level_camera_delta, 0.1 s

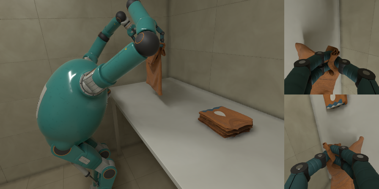R 99 57 950, 57 79 23, -77 61 -20, 0, tips 0 -8 147, 12 4 148, -12 7 147. L 3 61 1308, 61 76 25, 74 -65 19, 0, tips 0 10 145, 12 -4 147, -12 -3 147. Base. Camera 490, -2 34 94, 100 5 0

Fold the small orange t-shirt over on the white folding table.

R493501495504506504500t500528483i500477487m500479489 L517501503504506499500t500474486i500520489m500519489 B500500500
